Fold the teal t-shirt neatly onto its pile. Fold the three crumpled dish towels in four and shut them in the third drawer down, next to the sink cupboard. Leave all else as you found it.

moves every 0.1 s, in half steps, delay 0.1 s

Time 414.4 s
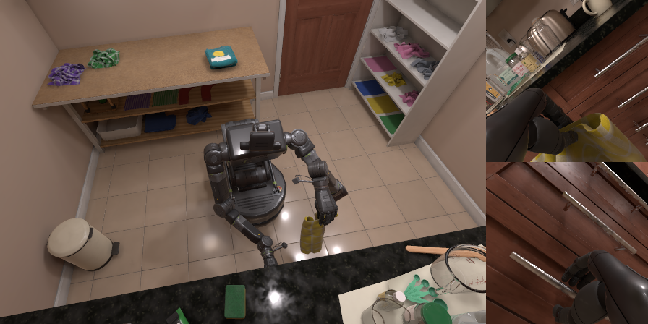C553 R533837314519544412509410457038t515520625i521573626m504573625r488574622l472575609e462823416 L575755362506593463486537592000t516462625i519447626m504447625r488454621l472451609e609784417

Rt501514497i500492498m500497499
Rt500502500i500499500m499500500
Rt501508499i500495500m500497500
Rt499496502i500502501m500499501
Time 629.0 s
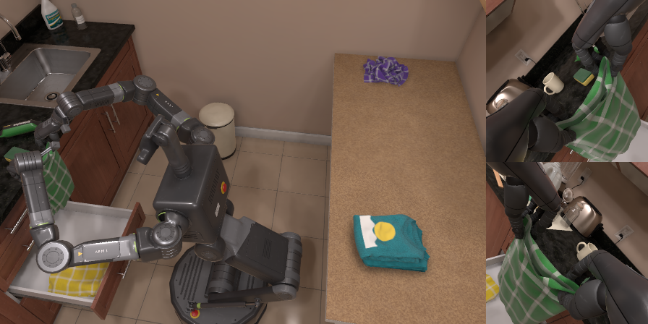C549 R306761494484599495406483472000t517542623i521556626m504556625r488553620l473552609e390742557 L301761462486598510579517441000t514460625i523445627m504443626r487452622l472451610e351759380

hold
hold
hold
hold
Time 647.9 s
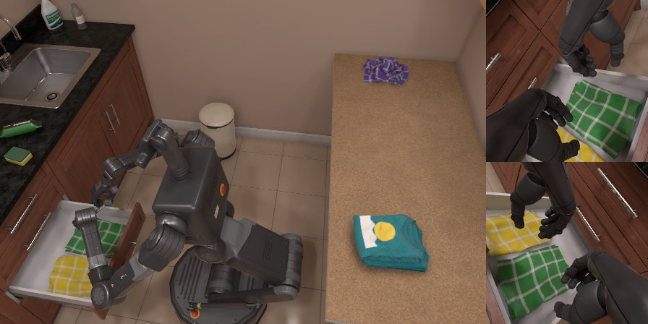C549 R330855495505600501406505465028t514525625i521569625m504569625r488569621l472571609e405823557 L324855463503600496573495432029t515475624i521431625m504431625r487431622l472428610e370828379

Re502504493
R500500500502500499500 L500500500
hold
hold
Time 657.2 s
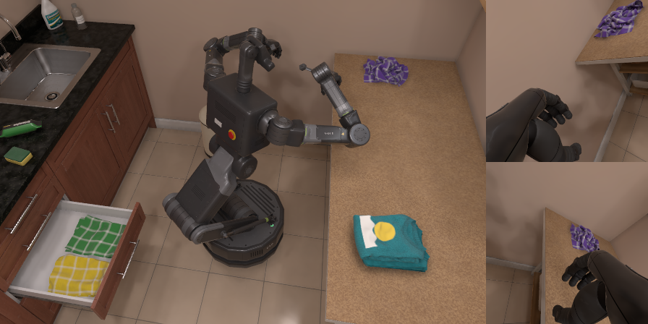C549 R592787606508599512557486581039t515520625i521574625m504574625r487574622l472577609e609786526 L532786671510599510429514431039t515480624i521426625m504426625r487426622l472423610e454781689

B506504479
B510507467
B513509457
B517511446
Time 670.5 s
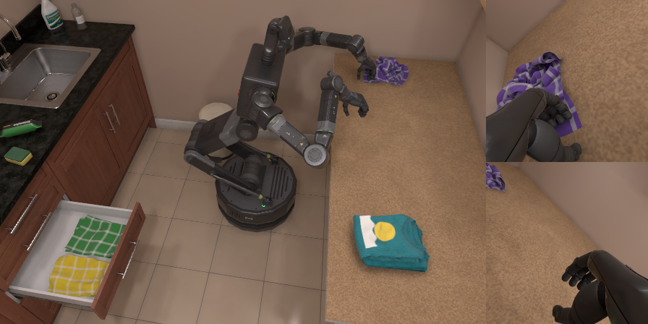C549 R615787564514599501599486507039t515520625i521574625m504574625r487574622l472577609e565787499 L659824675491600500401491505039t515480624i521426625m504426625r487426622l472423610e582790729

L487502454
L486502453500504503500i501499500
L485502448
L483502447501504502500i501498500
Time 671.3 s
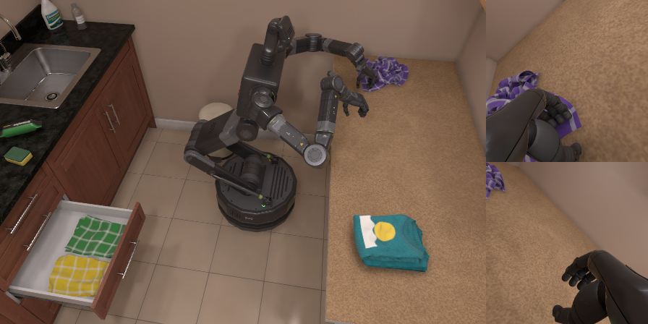C549 R615787564514599501599486507039t515520625i521574625m504574625r487574622l472577609e565787499 L653824655491600500401491509039t515480624i520426625m504426625r487426622l472423610e590795720

L477502432501504502500m500501500
L474502431501506502500
L474502431e526504459
L475502433498504501500
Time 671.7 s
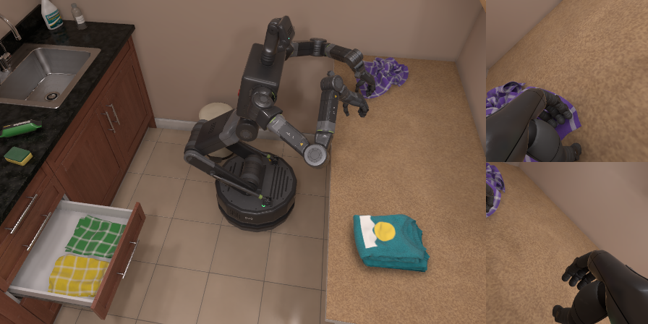C549 R615787564514599501599486507039t515520625i521574625m504574625r487574622l472577609e565787499 L649824641490600501401490512039t515480624i521426625m504427625r487426622l472423610e596797711

L476502437498506501500i500499501m500499500
L476500440
L475502443501504502500
L476502447501504502500
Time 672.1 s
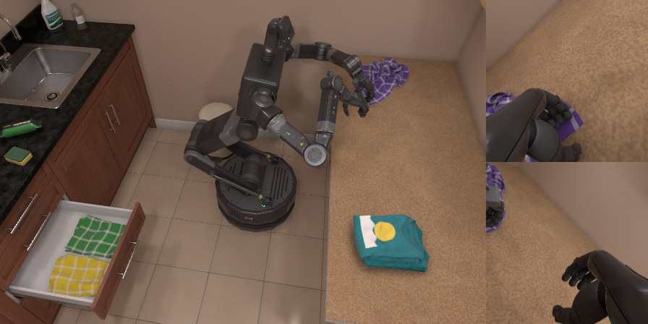C549 R615787564514599501599486507039t515520625i521574625m504574625r487574622l472577609e565786499 L645824628490600501402490515039t515480624i521426626m504426625r487426622l472423610e600798702

L476502450501504502500
L477502455501504502500
L479502458
L482502461500504503500
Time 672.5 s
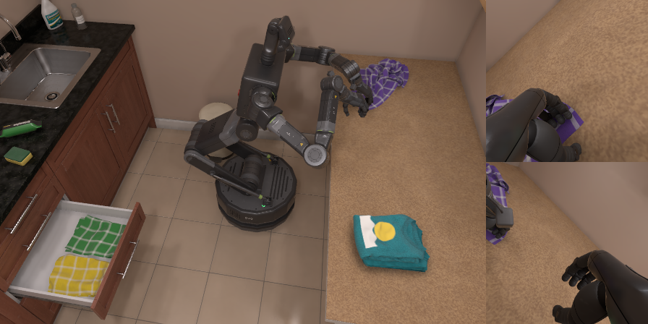C549 R615787564514599501599486507039t515520625i521574625m504574625r487574622l472577609e565786499 L641824617491600502402490517039t515480624i521426626m504426625r487426622l472423610e604799694

L481502464
L485502478
hold
Li501500500
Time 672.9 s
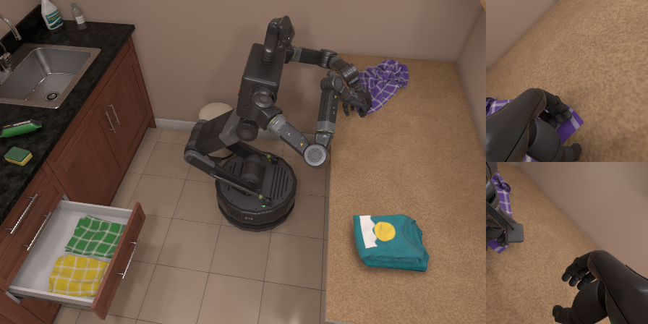C549 R615787564514599501599486507039t515520625i521574625m504574625r487574622l472577609e565786499 L638824611490599502402490518039t515480624i521426626m504426625r487426622l472423610e605800688

L497502500
hold
R498500501 L497498500500502500500
R505512506500502503500e500494500 L497478502500502497500
R511526514498504504500e503490500 L496456508499500496500
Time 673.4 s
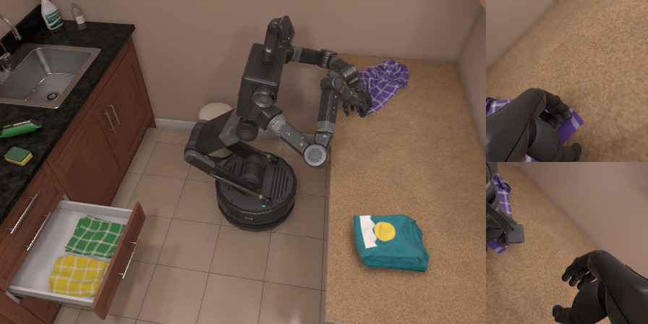C549 R615787564514599501599486507039t515520625i521574625m504574625r487574622l472577609e565787499 L638824610490599502402490519039t515480624i521426626m504426625r487426622l472423610e605800688

R513528520500504503500e508496507 L498446514498500494500
R517526528500502503500 L499450518499500493500i499500499
R522526534 L500454528499500493500i499500500
R525526541500500503500 L499460541498500494500
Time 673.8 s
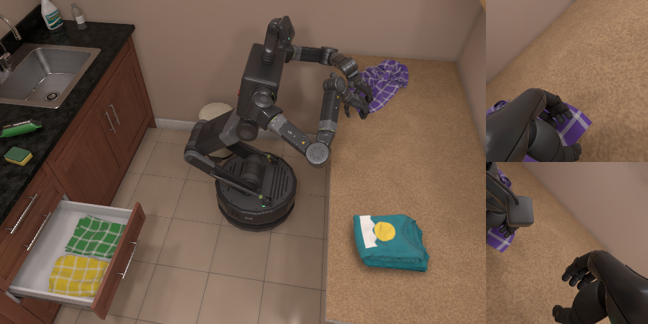C549 R619793568511599500599489505039t515520625i521574625m504574625r487574622l472577609e567786501 L638815613495600501402495519039t515480624i522426625m504426625r487426622l472423610e606796690

R527526550 L502462560498500494500e487480554
R530524558501502502500 L501464576501500494500e478478569
R533524561500502503500 L502468590501500494500e466482580
R534528565 L503472600498500494500
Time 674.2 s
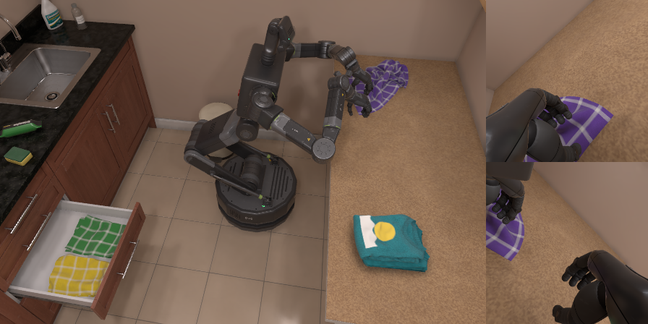C549 R625799578509600501600491504039t515520625i521574625m504574625r487574622l472577609e574788510 L638807625499600500402499519039t515480624i521426626m504426625r487426622l472423610e603792701

R532530564500500503500 L503480600498500494500
R530530560 L506484597499500493500
R528528555501502502500 L508490591
R525528551501502502500 L506494582499500496500
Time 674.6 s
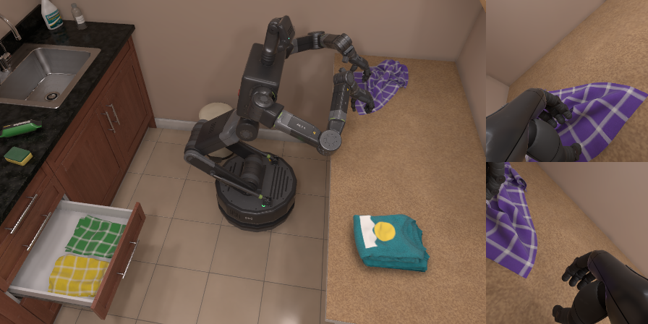C549 R632805590506600500600494504039t515520625i521574625m504574625r487574622l472577609e581790522 L640802644504600499402504519039t515480624i521426626m504426625r487426622l472423610e592789720

R524526550500502503500 L507496576
R520524545500502503500 L506498569500500497500
R518522542e514500540 L508498565
R515520539501500502500 L507498558500500497500
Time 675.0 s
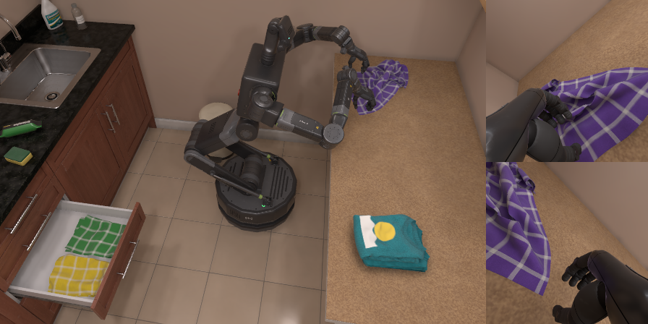C549 R638812603503600500600497502039t515520625i521574625m504574625r487574622l472577609e585792533 L642802664507600499402507519039t515480624i521426626m504426625r487426622l472423610e579786733

R514516534 L507496553
R514514530501502502500 L504498548
R506508518 L503498526499500498500
hold
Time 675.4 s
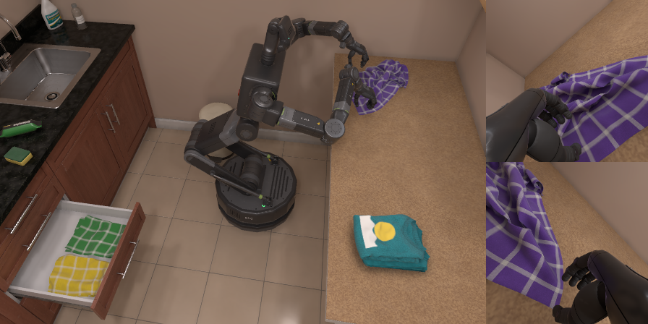C549 R642816611502600500600498502039t515520625i521574625m504574625r487574622l472577609e587792540 L644802676508600499402508519039t515480624i521426626m504426625r487426622l472423610e569782739

L499496498
hold
hold
L497498500
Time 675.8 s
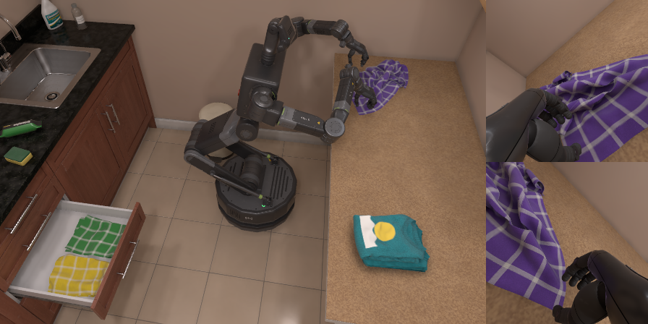C549 R642817612502600500600498501039t515520625i521574625m504574625r487574622l472577609e587793541 L644802677509600498402509519039t515480624i521426626m504426625r487426622l472423610e568781740

R499498498 L496500501
hold
R498498497
L498498497
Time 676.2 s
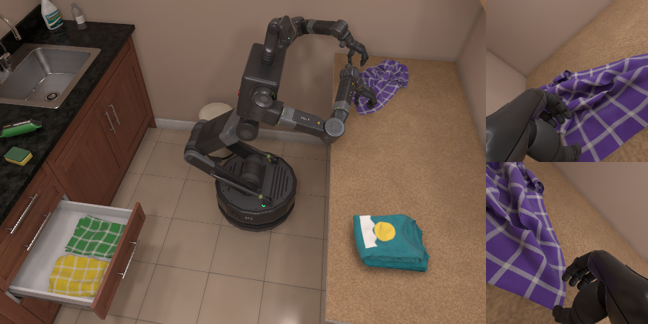C549 R642817612502600500600498502039t515520625i521574625m504574625r487574622l472577609e587793541 L644802678509600498402509519039t515480624i521426626m504426625r487426622l472423610e567781740

hold
hold
R500498500 L498498501
R501498504 L499498506 B499497500
R501498512 L503498510 B499494500
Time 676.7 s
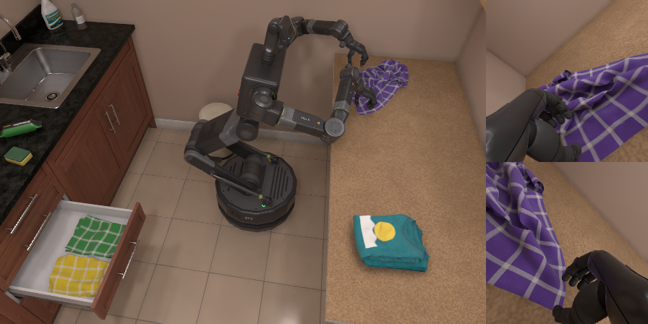C549 R642817612502600500600498501039t515520625i521574625m504574625r487574622l472577609e587793541 L644802678509600498402509519039t515480624i521426626m504426625r487426622l472423610e567781740

R503496513 L503496513 B499491500
R505496516 L505496516 B498489500
R507498522 L506496521 B498488500
R505498526 L507496525 B498487500
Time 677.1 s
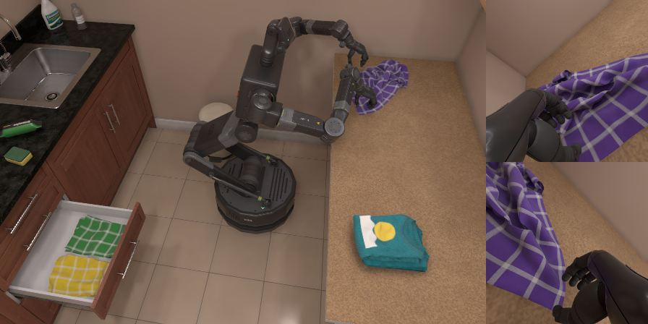C549 R642817612501600500600499501039t515520625i521574625m504574625r487574622l472577609e587792541 L644802678508600498402509519039t515480624i521426626m504426625r487426622l472423610e564780738

R508496527 L508498527 B498486500
R509498524 L510498525 B497486500
R507496522 L507496522 B497487500
R506496521 L505496519 B498488499
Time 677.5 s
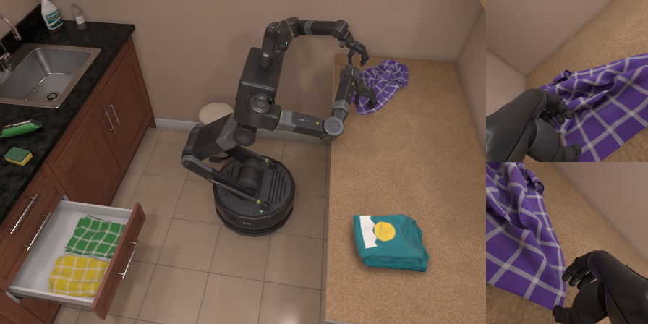C549 R642817612501600500600499501039t515520625i521574625m504574625r487574622l472577609e586791542 L644802678508600498402509519039t515480624i521426626m504426625r487426622l472423610e560779734

R504498518 L505498519 B499490499
R504500512 L503498513 B499493500
R502498506 L501496507 B499496500
R498496504
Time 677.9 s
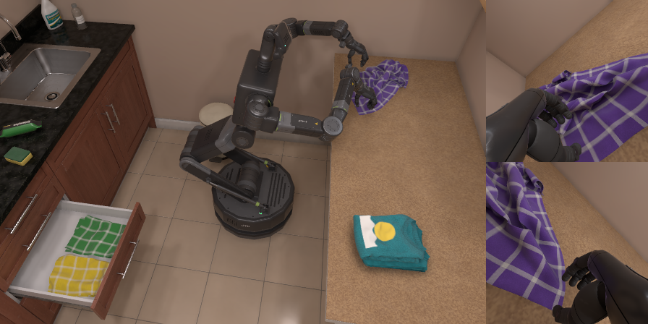C549 R643817612501600500600499501039t515520625i521574625m504574625r487574622l472577609e585790542 L644802677508600498402509519039t515480624i521426626m504426625r487426622l472423610e557778730

hold
hold
hold
L497498500r500499500
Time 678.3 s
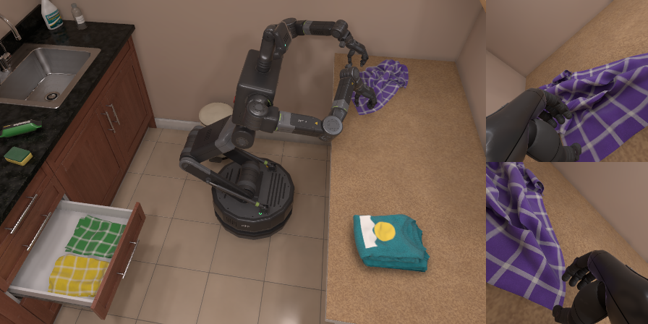C549 R642817612502600500600498501039t515520625i521574625m504574625r487574622l472577609e584790542 L644802678509600498402509519039t515480624i521426626m504426625r487426622l472423610e556778730

R496500498500498500500 L497510510501498502500
R497504500t500499500i500501500m500501500r500501500e502492496 L497524522501498504500t500501500m500499500l500499500
R497506500500496500500e502488493 L498536532501496504500
R499506498l500501500e501488492 L497542535501496504500
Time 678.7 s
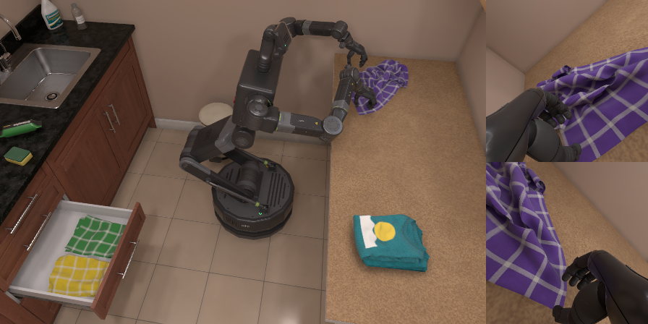C549 R642818612502600500600498503040t515519625i521574625m504574625r487575622l472577609e585790541 L644806681507600499402507518040t515481624i521426626m504425625r487425622l472423610e555777731

R497508500502496499500e502490493 L496546534502496506500
R496510498500496500500e502492493 L496546531502496506500
R496506498500496500500e501492494 L496542524501496504500
R497504500e502490496 L496534518
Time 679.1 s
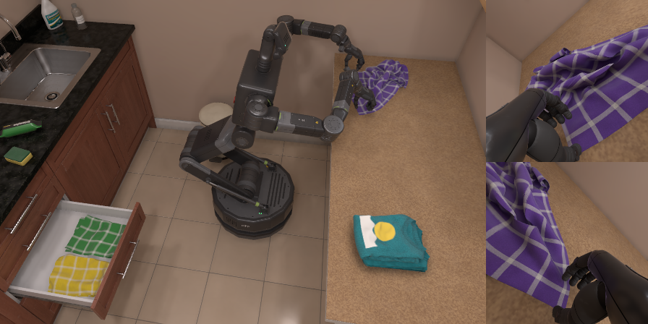C549 R642820612501600500600499506040t515519625i521575625m504575625r487575622l472577609e585788539 L644817689502600500401502515041t515481624i521426626m504425625r487425622l472422610e551775732

R497500500500498500500 L497518510500498500500
hold
L499496498
hold
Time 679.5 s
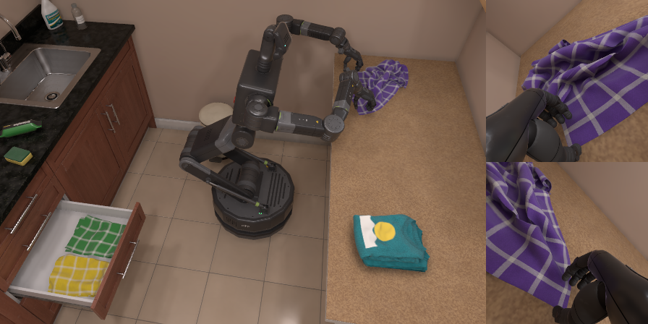C549 R642821612502600500600499507040t515519625i521575625m504575625r487575622l472577609e585786538 L643821691502600500401502514041t515481624i521426626m504425625r487425622l472422610e550774733

hold
hold
L498496497
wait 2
L500496497
hold
L499496498
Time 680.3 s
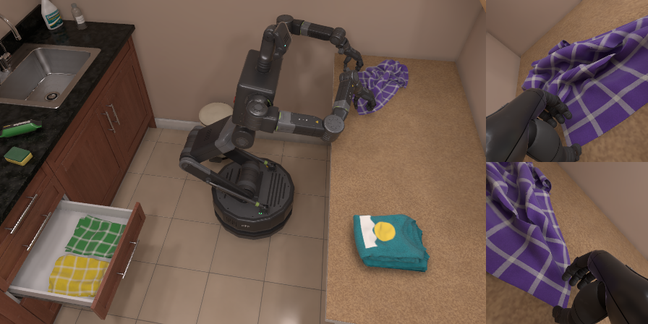C549 R642821612501600500600499507040t515519625i521575625m504575625r487575622l472577609e585786538 L644821690502600500401502514041t515481624i521426626m504425625r487425622l472422610e550774732

R499502498 L497500500
R499506498e500496500 L497506500
R499512498e500492497 L499512498
R500516497e500492497 L499516498
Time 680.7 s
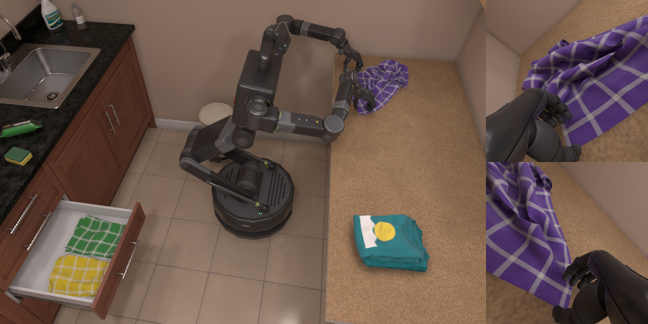C549 R642822612502600500600498507040t515519625i521575625m504575625r487575622l472577609e585786538 L644822691502600500401502514041t515481624i521426626m504425625r487425622l472422610e550774732

R498518497e500494497 L499516498
R499514498e500492497 L499514498
R499508498e500494500 L497508500
hold
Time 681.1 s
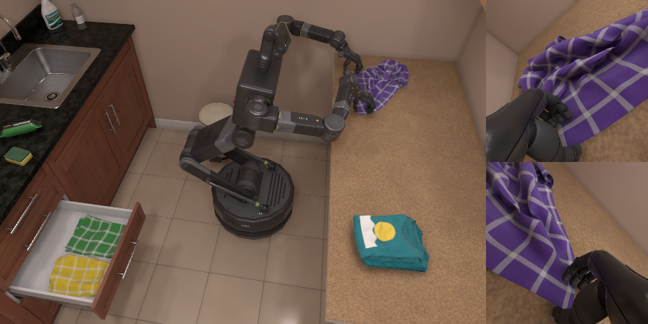C549 R642825612502600500600498507041t515518625i521575625m504574625r487575622l472577609e585784537 L644825690502600500401502514041t515481624i521426626m504425625r487425622l472422610e550775732

R499506498500500500500
Rm501501500 L500502500
Li500500499
Rt500503500i500499500m500499500r500495500l500495500 Lt500499500i500502499r500504500l500504500
Rt501508499i500497500m500498500r500494500l500494500 Lt500493500i500504500m500501500r500506500l500506500
Rt501514497i500494499m500496499 L499502498t501487498i500507499m500503499
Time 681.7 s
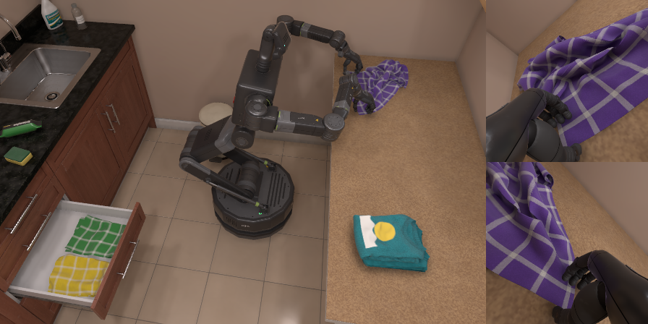C549 R642825612502600500600498507041t515518624i521574625m504574625r487574622l472576609e585784537 L644825691502600500401502514040t515481624i521426625m504425625r487426622l472423610e550775732

Rt502518496i500492498m500496499 Lt501483496i500508498m500504499
Rt500498501i500501501m500500501r500504500l500503500 Lt500502500i500497500m500501500r500496500l500497500
Ri500504501r500504500 Lm500500501
Ri500506502 Li500493502m500499502
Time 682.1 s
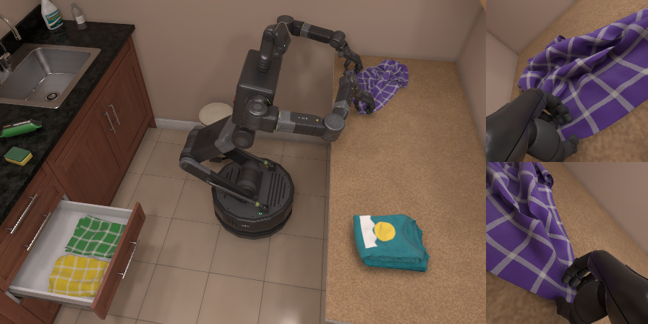C549 R643826612502600500600498507023t516531622i521568624m504571624r487570622l472572609e585784537 L644826691502600500401502514024t516469622i521433624m504428624r487430622l472428610e550775732

Rt499492501m500503501 Lt499507502i500496502
Rt499496501i500499500m500499501r500498500l500498500 Lt500502501i500499501r500504500l500504500
Rt500497501 Lt500493499i500504499m500502499r500506500l500506500
Rt500497501i500498500 Lt499500500i500502499m500502500r500502500l500501500
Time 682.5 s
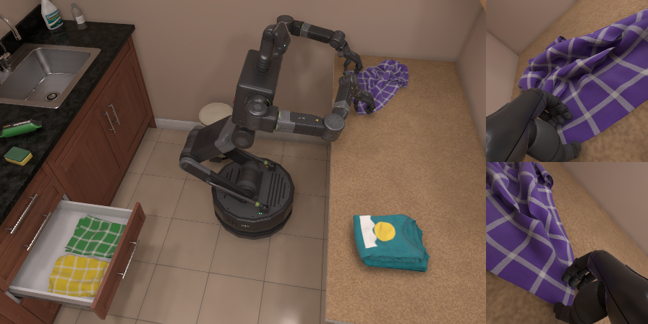C549 R642825612502600500600498507033t515524624i521572626m504572625r487573622l472574609e585784537 L644825691502600500401502514034t515477624i521427626m504428625r487427622l472426610e550775732

R496506498 Li500502499
Ri500499500
Rt500502499i500497499m500498499r500495500l500495500 Li500499500r500503500l500503499
Rt500508498i500495499m500497499r500493500l500493500 Lt500493499i500502500m500501500r500504500l500505500
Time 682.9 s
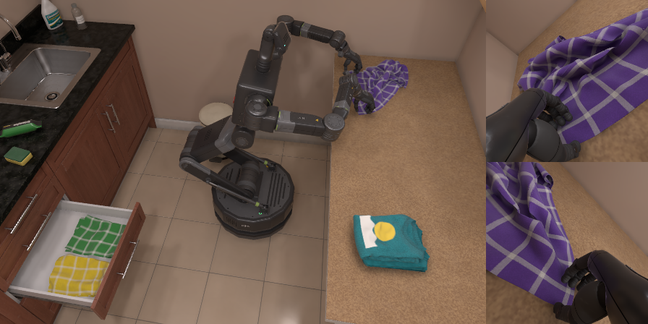C549 R642825612502600500600498507032t515524625i521571626m504571626r487571621l472573609e585784537 L644825691502600500401502514032t515477624i521430625m504430625r487430622l472427610e550775732

Rt501513497i500493499m500496499 Lt501486497i500506499m500503499l500504500
Rt501516496i500493498m500496499 Lt501483496i500508499m500504499r500502500
Rt501512497i500494498m500496499r500499500 Lt501487497i500507499m500505499r500502500l500502500
Rt500507498i500495499m500496500r500498500l500499500 Li500505499m500505499r500503500l500503500
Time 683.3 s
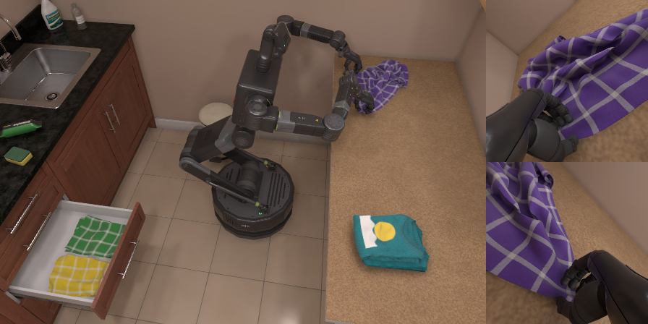C549 R643825612502600500600498507015t516536622i521564624m504568624r487564621l472566609e585784537 L644825691502600500401502514017t516465622i521435624m504432624r487434622l472432609e550775732

Rl500498500 Lt500495499i500504500m500504500r500504500l500503500
Rt500501500m500497500r500498500l500497500 Lt500498500m500503500l500503500
Rt500501500i500498500m500497500r500498500 Lt500498500i500502500m500503500r500503500l500503500
Rt500502500i499497500m500497500r500498500l500498500 Li500503499m500503500r500503500l500503500
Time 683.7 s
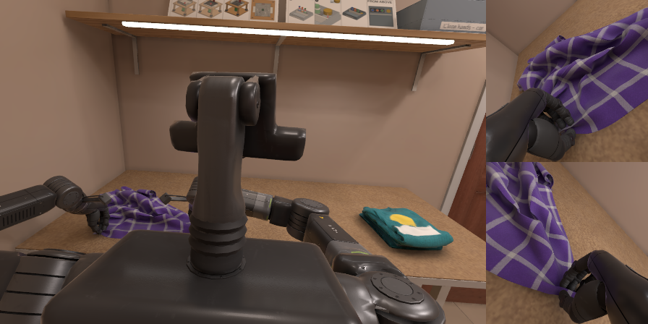C518 R464624434499600502480498598005t516542620i521559623m504564624r487562621l472564609e547583387 L386624425500600502499502400005t516459621i521440624m504436624r487438622l472435609e357574326

Rt500503500m500497500r500498500 Lt500496499i500504499m500503500r500503500l500503500
Rt500504499i500497499m500497500r500498500l500498500 Lt500495498i500504499m500503500
Rt501505499i500496499m500496500r500497500l500498500 Lt500495498i500504499r500502500l500502500
Rl500498500 Li500505499m500503500
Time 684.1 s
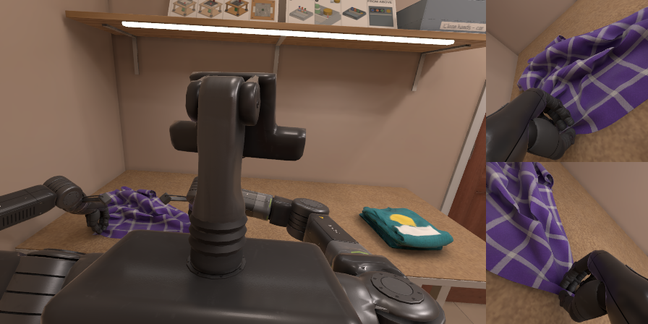C518 R464624434499600502480498598003t516543621i521558624m504562624r487560621l472562609e547583387 L386624425500600502499502400002t516457621i521441624m504440624r487441622l472439609e357574326

Ri500495499l500498500 Lt500495499
Rt501506498i500494498m500497499r500498500l500498500 Lr500501500l500501500
Rm500497499 Lt501494498i499506498m500503499r500502500l500502500
Rl500499500 Lt501493497
hold
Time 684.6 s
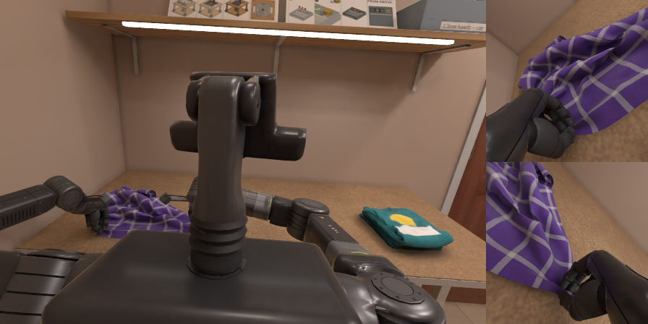C518 R464624433499600502480498598001t516543621i521558624m504560624r487556622l472559609e547583387 L386624425500600502499502400000t516457621i521441624m504442624r487443622l472442609e357574326

Lt501494498
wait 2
Lt501493498r500501500
Rt500506498 Ll500501500
Li500507498
Rm500497500l500499500 Lm500503499
Li500508498
Ri500493498r500499500
Rt501507498m500497499 Lt501493497r500501500
Ll500501500
Rl500499500
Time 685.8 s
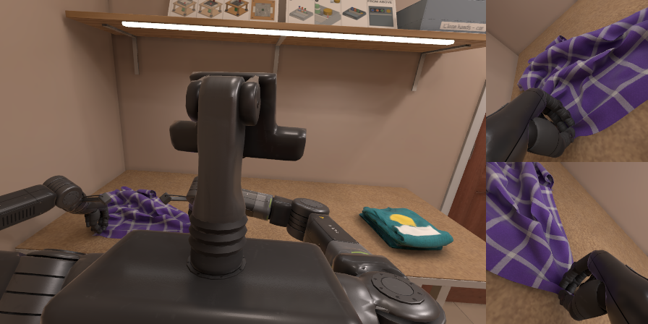C518 R464624433499600502480498598000t516543621i521558625m504559624r487555621l472557609e547583387 L386624425500600502500502400000t516456621i521441625m504442624r487446622l472444609e357574326

Rt500508497i499493498m500497499r500499500
hold
Ri499492498m500496499
R503496498500500500500 L503494498
R504478500l500499500e502472503 L505476501501500502500
R507460503503502501500t501509497m500496499r500499500e503454505 L507458508503498501500
R508448505505502501500i500492497e502458503 L508448509504498500500
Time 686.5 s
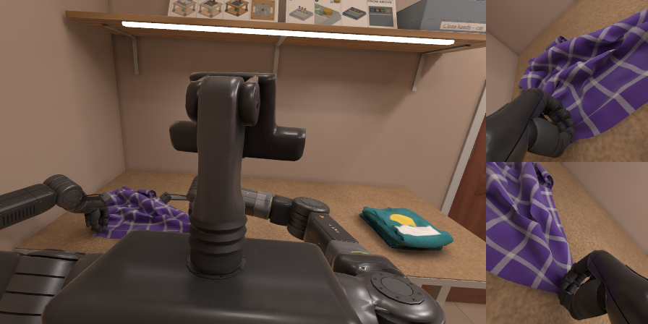C518 R464623434499600502480498598000t516543622i520557625m504558625r487554621l472556609e547580387 L387623425500600502500502400000t515456621i521442625m504443624r487446622l472444609e357574326

R507448503504502500500r500499500l500499500 L510448508504498500500
R508448505504502500500t501510496i500491497m500496498r500499500 L511446510504500500500i500508498
R511450507505502501500 L513448513504500500500
R513448511505502501500 L514448515505500501500t501492497m500503499
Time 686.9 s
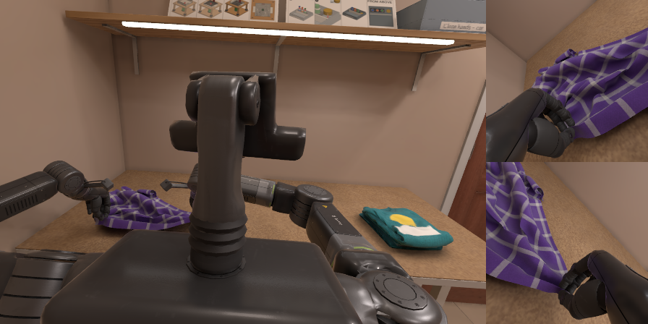C518 R466612435499600506482494598000t516543622i521557625m504558625r487553621l472555609e548573388 L388612428500600506501506400000t516456621i521442625m504443624r487446622l472444609e358575329

R516444511505502501500 L516444516507502500500r500501500
R517442513505502501500 L516442516507502500500l500501500
R515450510505502501500 L515450514505502501500i499508497
R508472505 L510472508
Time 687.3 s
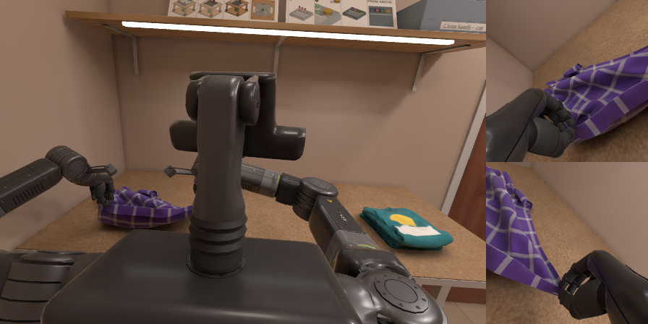C518 R468600438498600510483490598000t516543622i521557625m503558625r487553621l472555609e550568388 L391600432500599510500510401000t516456621i522442625m504444624r487447622l472444609e359577334

hold
L501498497502500499500
hold
hold
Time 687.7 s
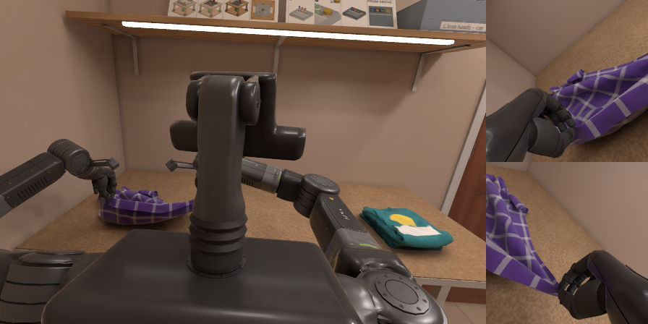C518 R469597439498599511484489598000t516543622i521557625m503558625r487553621l472555609e550566388 L392597433500599511499511401000t515456622i521442625m504444624r487447622l472445609e360578336

R503498498
hold
hold
hold
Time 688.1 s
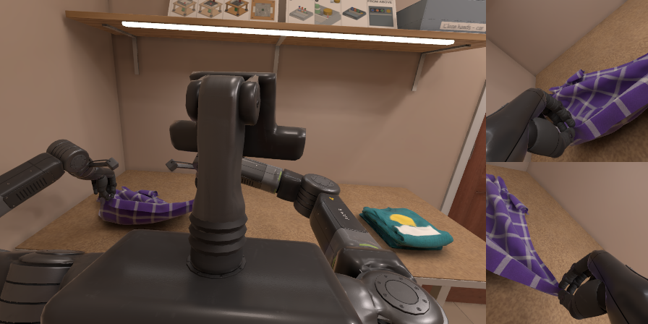C518 R469597439498599511484489598000t516543622i521557625m503558625r487553621l472555609e550566388 L392597433500599512499512401000t515456622i521442625m504444624r487447622l472445609e360578336

hold
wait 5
R508480505503500501500e502484499 L509480507
R513462511505500501500 L515462514504500500500
R517454513505502501500 L519456517
